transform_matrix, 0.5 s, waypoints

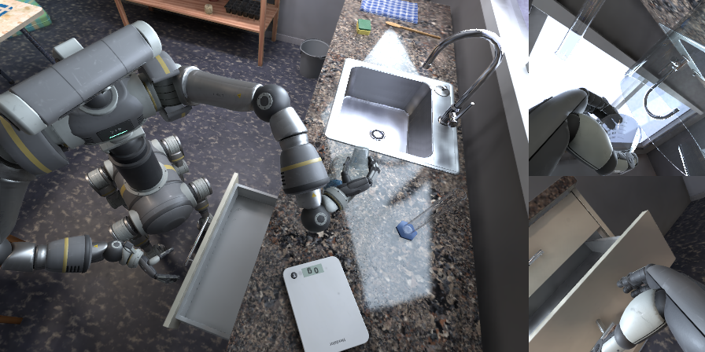R 507 -60 78, 23 94 -24, 94 -28 -19, 81, tips 13 -10 103, 18 89 104, 3 90 105, -11 90 102, -24 88 86. L 685 495 489, -68 71 19, -73 -66 -14, 40, tips 13 -13 104, 17 -65 105, 4 -66 106, -11 -61 102, -23 -61 91. Camera 852 15 1070, -40 35 -85, 58 81 6
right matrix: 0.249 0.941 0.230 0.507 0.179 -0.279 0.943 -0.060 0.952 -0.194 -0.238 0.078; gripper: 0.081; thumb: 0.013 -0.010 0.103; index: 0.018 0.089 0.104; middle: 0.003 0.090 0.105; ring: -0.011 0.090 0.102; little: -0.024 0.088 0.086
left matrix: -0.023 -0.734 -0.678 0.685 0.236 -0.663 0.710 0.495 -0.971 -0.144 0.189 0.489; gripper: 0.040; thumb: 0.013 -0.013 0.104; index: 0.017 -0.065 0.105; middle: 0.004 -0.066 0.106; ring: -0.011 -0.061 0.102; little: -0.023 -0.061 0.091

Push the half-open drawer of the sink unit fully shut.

right matrix: 0.250 0.941 0.230 0.542 0.179 -0.279 0.943 -0.033 0.952 -0.194 -0.238 0.078
left matrix: 0.176 -0.738 -0.652 0.678 0.091 -0.647 0.757 0.500 -0.980 -0.192 -0.046 0.489; gripper: 0.025; thumb: 0.013 -0.025 0.102; index: 0.018 -0.058 0.104; middle: 0.004 -0.063 0.105; ring: -0.010 -0.059 0.102
